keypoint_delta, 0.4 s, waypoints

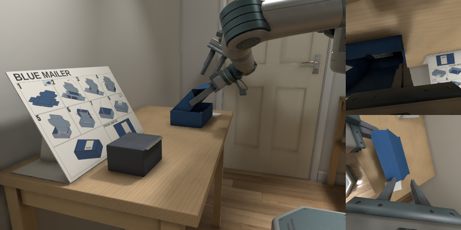R 169 81 1157, -42 89 16, -61 -41 68, 52. L 87 184 983, -72 62 30, -38 1 -93, 2. Base. Camera 1055, 0 24 97, 100 0 0

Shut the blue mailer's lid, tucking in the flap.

R457516453541507511504516465 L498502498503502504499502496 B500500500
